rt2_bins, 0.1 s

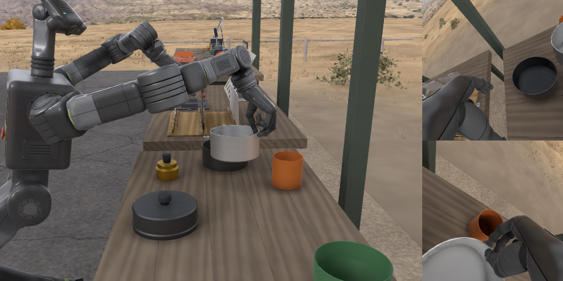R 604 -322 167, -16 9 -98, 85 -49 -18, 0, tips 19 45 120, 23 60 123, 4 55 120, -10 40 66, -21 39 59. L 477 -7 238, 0 0 -100, -100 0 0, 96, tips 15 12 123, 23 -106 124, 6 -106 125, -10 -40 66, -21 -39 60. Camera -15 -1311 511, 41 86 -30, 90 -43 -1

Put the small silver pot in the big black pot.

0 134 146 131 128 128 128 255 128 128 128 128 128 128 128 128 128 128 128 128 128 128 128 128 128 128 128 128 128 0 128 128 128 128 128 128 128 128 128 128 128 128 128 128 128
